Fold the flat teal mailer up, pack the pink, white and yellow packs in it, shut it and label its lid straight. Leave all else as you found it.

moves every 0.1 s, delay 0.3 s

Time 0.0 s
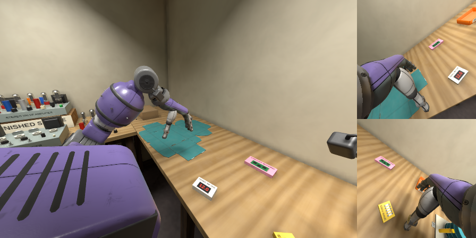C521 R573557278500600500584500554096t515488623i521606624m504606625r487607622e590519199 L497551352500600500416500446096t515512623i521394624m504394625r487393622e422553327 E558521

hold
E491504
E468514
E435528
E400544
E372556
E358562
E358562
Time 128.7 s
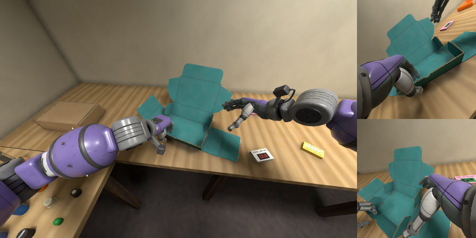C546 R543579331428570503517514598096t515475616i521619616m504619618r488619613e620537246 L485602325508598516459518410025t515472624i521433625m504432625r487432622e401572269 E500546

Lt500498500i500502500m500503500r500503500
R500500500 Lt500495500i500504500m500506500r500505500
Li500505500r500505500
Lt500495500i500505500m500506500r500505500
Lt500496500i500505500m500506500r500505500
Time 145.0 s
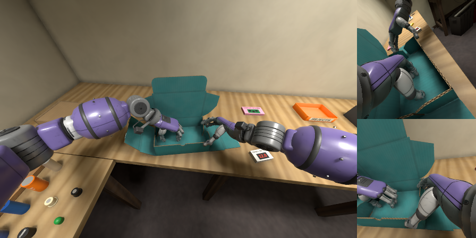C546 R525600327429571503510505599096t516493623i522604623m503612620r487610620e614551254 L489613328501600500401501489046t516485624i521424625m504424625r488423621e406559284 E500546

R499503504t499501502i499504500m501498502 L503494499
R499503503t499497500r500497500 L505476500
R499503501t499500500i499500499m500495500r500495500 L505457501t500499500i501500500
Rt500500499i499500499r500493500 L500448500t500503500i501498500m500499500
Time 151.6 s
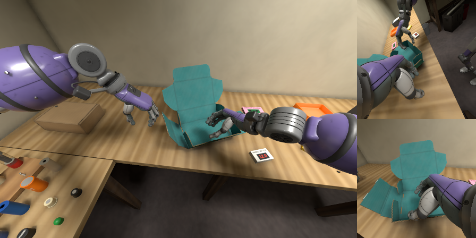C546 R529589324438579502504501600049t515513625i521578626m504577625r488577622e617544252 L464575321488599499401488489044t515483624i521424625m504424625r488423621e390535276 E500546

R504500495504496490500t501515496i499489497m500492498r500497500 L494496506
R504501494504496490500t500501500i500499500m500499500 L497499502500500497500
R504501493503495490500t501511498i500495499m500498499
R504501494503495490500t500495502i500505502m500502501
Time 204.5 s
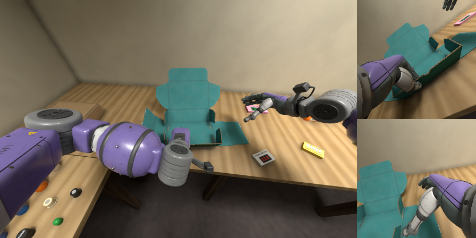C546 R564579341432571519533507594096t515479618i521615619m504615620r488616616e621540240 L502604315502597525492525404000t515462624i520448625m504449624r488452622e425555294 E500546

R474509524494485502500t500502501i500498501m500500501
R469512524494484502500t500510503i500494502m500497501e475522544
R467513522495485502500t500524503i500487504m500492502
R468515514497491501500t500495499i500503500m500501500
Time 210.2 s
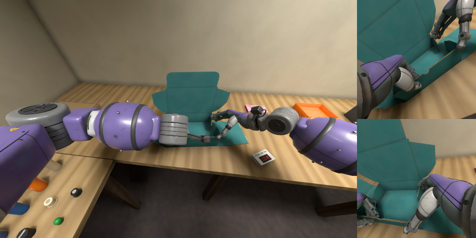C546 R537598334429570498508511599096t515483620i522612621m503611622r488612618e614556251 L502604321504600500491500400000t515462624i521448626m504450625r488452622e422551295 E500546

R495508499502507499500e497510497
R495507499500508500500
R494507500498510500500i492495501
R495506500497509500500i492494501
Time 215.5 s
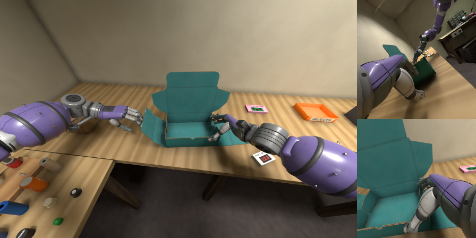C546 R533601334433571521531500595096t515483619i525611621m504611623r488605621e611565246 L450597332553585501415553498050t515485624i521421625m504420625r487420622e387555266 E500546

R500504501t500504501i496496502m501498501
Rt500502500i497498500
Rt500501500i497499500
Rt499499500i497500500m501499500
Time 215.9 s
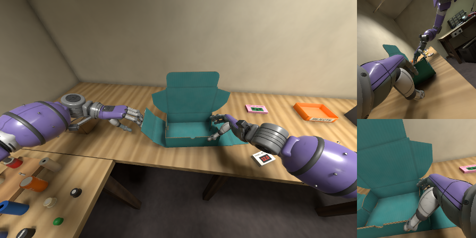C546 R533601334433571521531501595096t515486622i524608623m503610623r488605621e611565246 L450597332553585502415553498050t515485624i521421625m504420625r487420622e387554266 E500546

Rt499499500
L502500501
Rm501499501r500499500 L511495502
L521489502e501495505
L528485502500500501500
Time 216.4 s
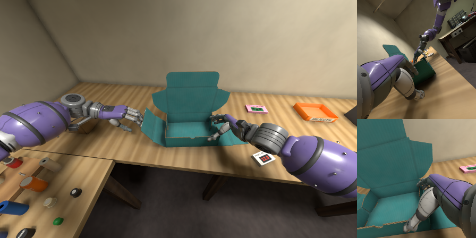C546 R533601334433571521531501595096t515484621i525609623m503610623r488605621e611565246 L450597332553585502415553498050t515485624i521421625m504420625r487420622e387554266 E500546

R500504500 L529485502500500502500
L531486503500500503500
L531488503500499503500
L532493503500499503500
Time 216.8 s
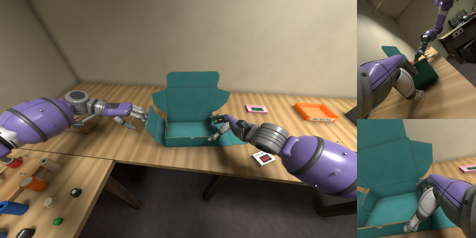C546 R533600334433571521531501595096t515484621i525609623m503611623r488604621e611565246 L458592333552585502415552497050t515485624i521421625m504420625r487420622e388552268 E500546

L530499503500500504500
L520501503e508497511
L509501501
Lm500500501
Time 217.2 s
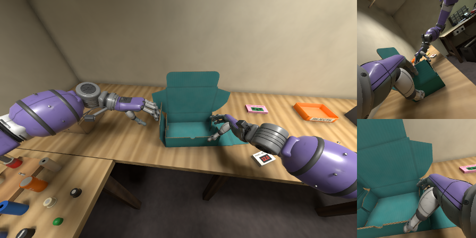C546 R533601334433571521531500595096t515484621i525609623m503611623r488604621e611565246 L469588334549587502413549497049t515485624i521421625m504421625r487420622e390552271 E500546

L500501500
hold
L502501501
L513503502499500503500
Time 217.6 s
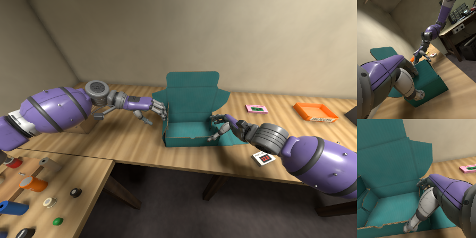C546 R533601334433571521531500595096t515484621i525609623m503611623r488604621e611565246 L474588334546589502412547497049t515485624i521421625m504421625r487420622e392551274 E500546

L524506503499500504500m500499500
Ri496499500 L529513504500500504500
L524519504500500504500i501499501
L519520504500500507500
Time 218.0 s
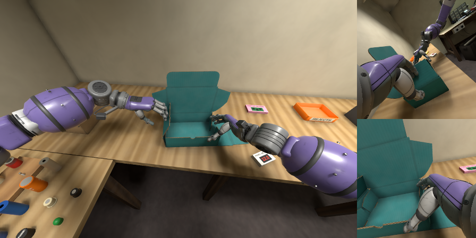C546 R533601334433571521531500595096t515484621i525609622m503611623r488604621e611565246 L477589335545589501411545497049t515485624i521421625m504421626r487420622e393551275 E500546

L515517504500500512500e513491514
L511512504500500517500e513481517
L507508503499500519500m499497500e514477518
L505507503499500520500
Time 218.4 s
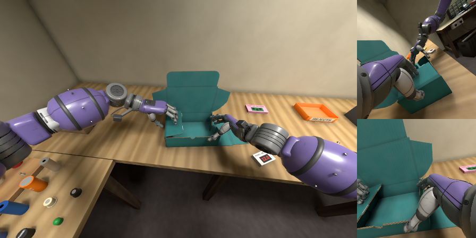C546 R533601334433571521531500595096t515484621i525609622m503611623r488604621e611565246 L486596336538593501407538497049t515485624i521420626m504422625r487420622e399553280 E500546

L504508503499500520500
L504508503500500520500
L504509503500500520500i499500499m500500501
L504509503499500520500m500501501
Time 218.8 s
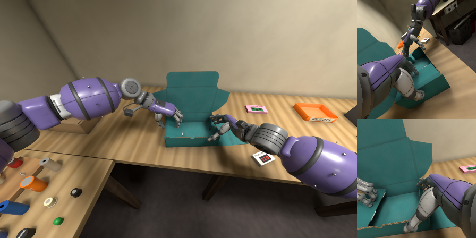C546 R533601334433571521531500595096t515484621i525609622m503611623r488604621e611565246 L488600337509600500400509497051t515485624i522420626m503419625r487420622e407543290 E500546

L503510503499500520500
L502509502499500519500m501501500
L502508502500500516500m501501500e525488511
L501504501500500510500
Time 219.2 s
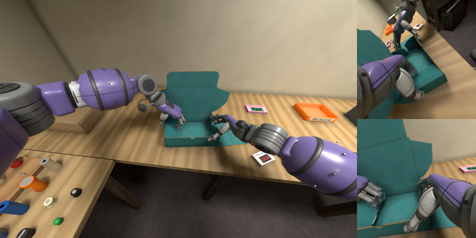C546 R533601334433571521531500595096t515484621i525609622m503611623r488604621e611565246 L488603338484599499401484497051t515486624i521421625m503419625r487420622e415539294 E500546

hold
L500501500m500501500
hold
Lm500502500
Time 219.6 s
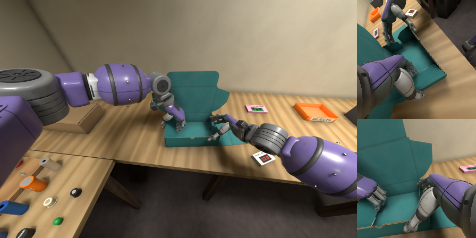C546 R533601334433571521531500595096t515484621i525609622m503611623r488604621e611565246 L488605338466594499406466497051t515486624i521420625m504420625r487420622e424534299 E500546

L500501501501500500500i500502500m500501500r500503500
L499501502505501497500i500504500r500505500
L497501503510502495500i500504500r500505500
L496502503512503493500i500504500r500505500
L495502503512503493500t500492500m500502500r500502500
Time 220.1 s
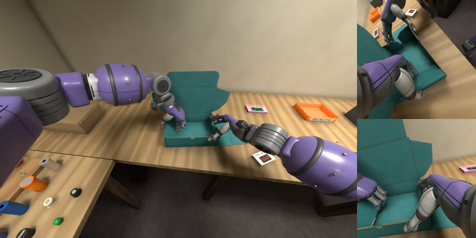C546 R533601334433571521531500595096t515484621i525609622m503611623r488604621e611565246 L488605339468595502405468497050t515486624i521422625m504420625r487423622e423534298 E500546

L495502503513503493500
L495501504513503493500t500493500i500503500m500503500r500501500
L496502502513503493500t500494499i500506499m500503499r500503500
L495503500513503493500t500494499i500507499m500504499
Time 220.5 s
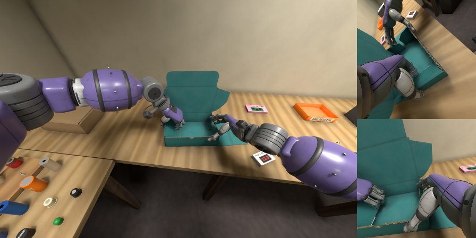C546 R533601334433571521531500595096t515484621i525610622m503611623r488604621e611565246 L487606340476596517403477496045t515483624i521424625m504422625r487427622e416535296 E500546

L495504498513503493500t500493498i500508499r500503500e480505487
L495504498513503493500t500493499i500508499m500503500
L496504498513503493500t501493499i500508499m500503500r500502500
L495504498513503492500t501492499i500508499m500503500
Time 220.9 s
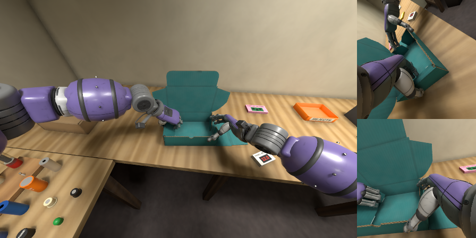C546 R533601334433571521531500595096t515484621i525610622m503611623r488604621e611565246 L486606341487592536401487497037t515478624i521426625m504426625r487429622e408537291 E500546

L495504498512503492500t501491499i500508499m500503500r500502500
L495505498512503493500t501490498i499509498m500504499r500503500
L496505498513503493500t502490498i499510498m500504499r500503500
L496505498512503494500t502490498i500510498m500504500r500503500
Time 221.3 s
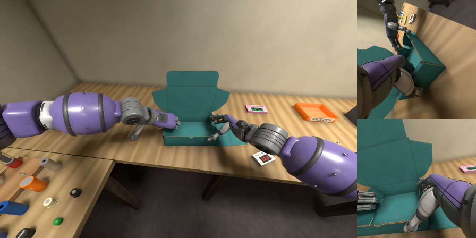C546 R533601334433571521531500595096t515484621i525610622m503611623r488604621e611565246 L484607341498585553400498499027t515472623i521431625m504429624r487432622e400541285 E500546

L496504498508502496500t502490498i500509498m500504500r500503500
L498502499t502489497i500509498m500504500r500503500
Lt502489497i500509498m500504500r500503500
Lt503489496i499510497m500504499r500503500
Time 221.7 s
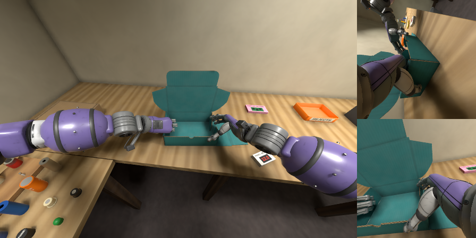C546 R533601334433571521531500595096t515484621i525610622m503612623r488604621e611565246 L483608341508575566400507504015t515466622i521438624m505434624r487435622e394548277 E500546

Lt503487496i499511497m500504499r500503500
Lt503485495i499511496m500504499r500503500
Lt503485494i500510496m500503499
L501501501t503483493i500511496m500504499r500503500
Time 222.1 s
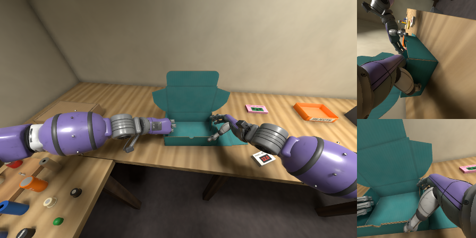C546 R533601334433571521531500595096t515484621i525610622m503612623r488604621e611565246 L482608340508574567400508504007t515463622i521441624m505439623r487439622e393550276 E500546

L501504501t503485495i500509497r501504498
L501507500t503491497i500506498m500501500
L501510501t502494499i500504499r500503499
L501512501t503497500i500502500m500499501r500501500
L500513501t503498500i500501500
L500511501t503498500m500498501
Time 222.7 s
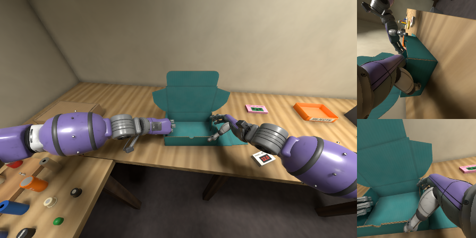C546 R533601334433571521531500595096t515484621i525610622m503612623r488604621e611565246 L482609341509573567400508504005t514462622i521443624m504442623r488442621e393550276 E500546

L499513501t503498500i499500500
L499514501t501498499i500499500
L498516501
L498517501m500499500
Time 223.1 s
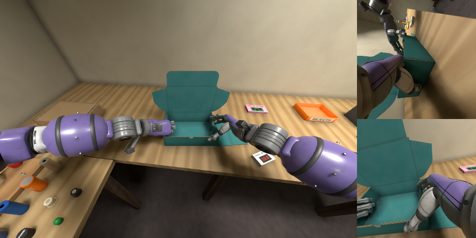C546 R533601334433571521531500595096t515484621i525610622m503612623r488604621e611565246 L483611341509574567400509504008t514465624i521443624m504441624r488442622e394551276 E500546

Lt501498499
Lt502498500
hold
hold
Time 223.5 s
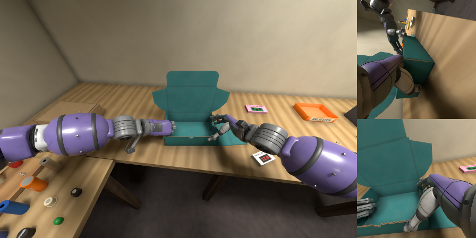C546 R533601334433571521531500595096t515484621i525610622m503612623r488604621e611565246 L483612340510576565401509504011t514467623i521442624m504439625r488442621e394550277 E500546

L498516503
hold
L497517503
hold
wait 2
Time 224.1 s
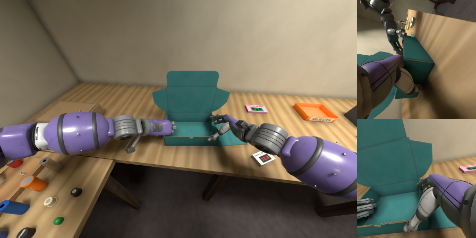C546 R533601334433571521531500595096t515484621i525610622m503612623r488604621e611565246 L483612340510577564401509504012t514467624i521442624m504439624r488442621e395550278 E500546

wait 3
Lt502492498i500502500m500502500r500501500
Lt502485495i500506498m500504499r500502499
Lt503481493i499508497m500505498r500503499
hold
Lt503481493i500507497m500502499
Li500507498
hold
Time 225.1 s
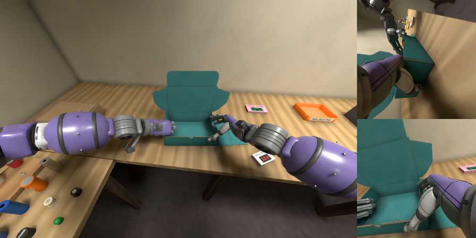C546 R533601334433571521531500595096t515484621i525610622m503612623r488604621e611565246 L483612340509577563400509503006t514465623i521445624m504442623r488443621e395550278 E500546

hold
L498513503t501490497i500503499m500501500r500501500
L498508502t500499500i500500499m500499500r500499500
L498503503t500501500i500499500
L498499503t500501500i500499500m500498500r500498500
L498496504t500502500i500499500m500498500r500498500
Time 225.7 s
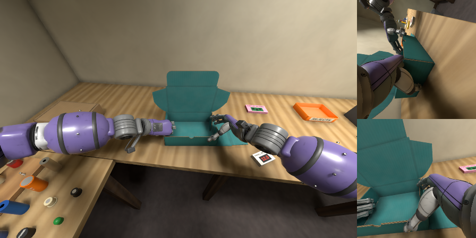C546 R533601334433571521531500595096t515484621i525610622m503612623r488604621e611565246 L483612340509577563400508503006t514465623i521445624m504443623r487443622e395550278 E500546

L498494505
L499495509i500499499
L500497512
L500500512
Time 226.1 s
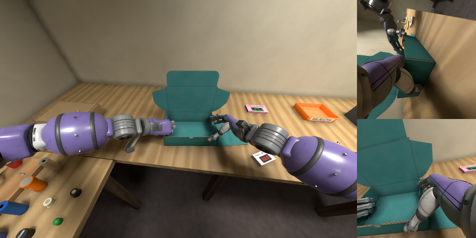C546 R533601334433571521531500595096t515484621i525610622m503611623r488604621e611565246 L482610340508575566400508504011t514467624i521442624m504441623r487441622e394550276 E500546

L500500510t501498501i500498502m500499502r500503500
L500501507t501496501i500499502m500501502r500505500
L500503503t501495500i500501501m500502501r500505500
L499504501t500494500i500505500m500504500r500499500
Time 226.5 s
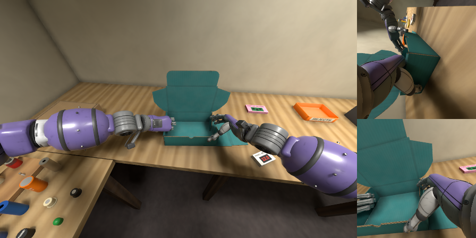C546 R533601334433571521531500595096t515484621i525610622m503611623r488604621e611565246 L482609345508574567400508504012t514468624i521441624m504440623r487440622e395549278 E500546

L499506500t500499500i500505500m500505500
L499507500i500505500m499500500
L500509500t501494498i500501499m500500499r500502499
L500509500t502491498i500502499m500501499
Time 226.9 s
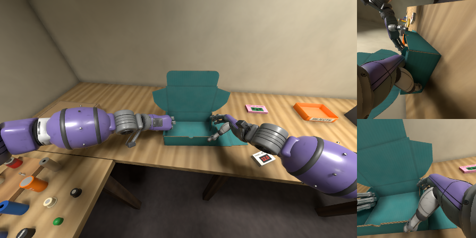C546 R533601334433571521531500595096t515484621i525610622m503611623r488604621e611565246 L482609346509574567400508504007t514465625i521442626m504442625r487442622e396548279 E500546

L500510500t502491498
L500512500t502492498
L499514500
L499516501
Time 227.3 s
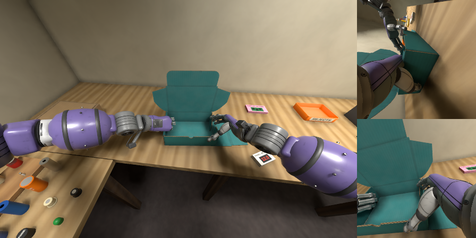C546 R533601334433571521531500595096t515484621i525610622m503612623r488604621e611565246 L482611346509574567400508504006t514464625i521443625m504442625r487442622e396549279 E500546

L499517501
Rt500499499i496501499m501500499r500508497
hold
hold
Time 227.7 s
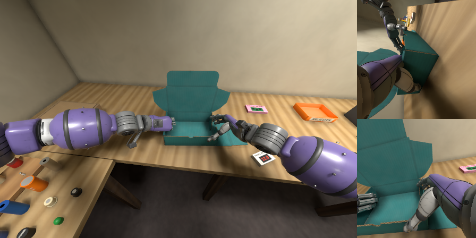C546 R533601334433571521531500595096t515484621i525610622m503612623r488604621e611565246 L483611346509575566400509504006t512465625i521444625m504443625r487442621e397549280 E500546

Rt500499500i497500500
Rt500499500r500501500
Ri496500500m502498501
Lt503494498
Ri495500500 L499512501t501498500i500501500r500501500
Rm503498501 L499508501t500501500i500499500m500499500r500499500
Ri494500500m503497501 L499504502i500498500m500498500r500498500
L498501502t500501500i500498500m500497500r500497500
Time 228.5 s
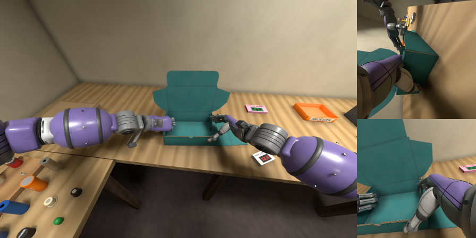C546 R533601334433571521531501595096t515482620i525611621m503613622r488612618e611565246 L483611346509576565400509503007t511465625i521444625m504443625r487442621e397548280 E500546

Ri493500499 L499498502t500502500i500497500m500497500r500497500
Rm504498500 L499496501t501505500i500495500m500496500r500496500
Ri492501499 Lt502503500i500496500m500498500
Lt503501499
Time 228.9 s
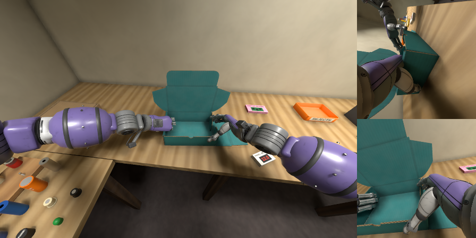C546 R533601334433571521531500595096t515482620i525611622m503612622r488612618e611565246 L482611346508575565400508504010t511467625i521442626m504441625r487440622e396548280 E500546

Ri491501500 L500503501
Ri491501499 L500505501
Ri490501499m505497501 L501506500t501500500
Ri490501498 L500506500
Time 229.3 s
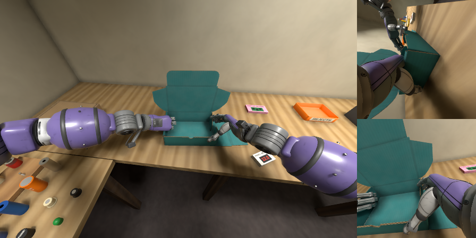C546 R533601334433571521531500595096t515482620i524611621m503612622r488612618e611565246 L482610346508574567400508504017t513470625i521437626m504438625r487436622e396548279 E500546

Ri489501498m506497501 L500506500
Rt501500500
Ri488501498
hold
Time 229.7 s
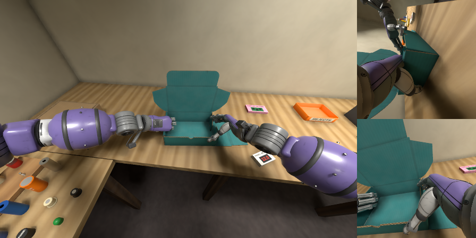C546 R533601334433571521531500595096t515482620i524611622m502613622r488612618e611565246 L482611346509574567400508504017t515470624i521437626m504438625r487436622e396549279 E500546

R499504501498501501500i487501499m507496502
R498504501498503501500t501501500 L499504501
R496504501498506501500i486501498m508496501 L499503501
R495504501498509501500i486501498m508496501
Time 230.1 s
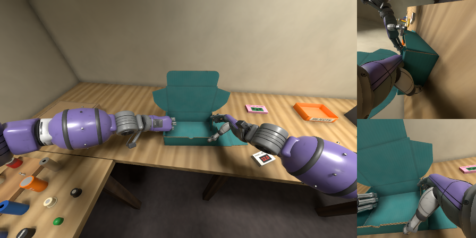C546 R533601334433571521531500595096t515482620i523611621m502613622r488612618e611565246 L482611346509575566400508504017t515470624i521437626m504438625r487436622e396549279 E500546

R495504502498509501500i485501498m509495502
R496504501498506501500m509495502
R498504501498504501500 L500504501
Rt502501501i484501498m510494502 L500506501
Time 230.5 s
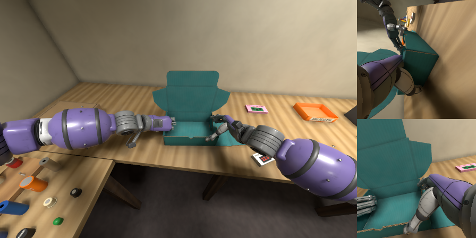C546 R532601334435571527539500592096t514482620i523611621m502613622r488612618e609568246 L482611346509575566400508504017t515470624i521437626m504438625r487436622e396548279 E500546

Ri484501497m510493502 L500508501
Ri483500497m510492502 L499510501
Rt502502501 L499513501
Rm511491502 L498515501
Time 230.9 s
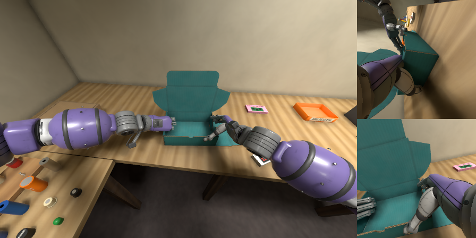C546 R531601334436571530542500591096t515481620i523611622m502614622r488612618e607571246 L483611346509574566400508504017t515470624i521437626m504438625r487436622e396549279 E500546

Ri483500497 L498516501
Ri482500497m511490502
Rm512490502
Rt502503501i481500497m512489502
